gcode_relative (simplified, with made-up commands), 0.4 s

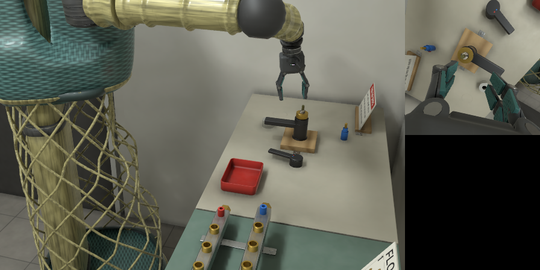R 737 -117 181, 11 0 -99, -98 19 -11, 70. Base. Camera 203 -1614 842, 12 87 -47, 99 -14 0

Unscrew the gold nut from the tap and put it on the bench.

G91 G1 X7.0 Y-7.8 Z1.9 A0.5 B1.3 C-4.4 S70.2
